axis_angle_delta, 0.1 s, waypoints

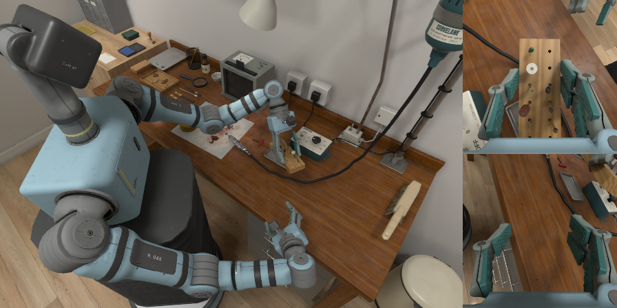R 474 -39 67, -3 85 -52, 80 34 50, 82. L 536 160 137, 19 -59 -79, -95 -31 1, 58. Camera 335 -406 846, 0 64 -77, 100 -6 -5

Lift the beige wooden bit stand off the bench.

right position: 0.5 0.8 0.6; rotation: 0.60 0.59 -0.54 9.5; gripper: 8.0
left position: 0.0 -1.8 -0.5; rotation: 0.01 -0.02 -1.00 4.9; gripper: 4.8
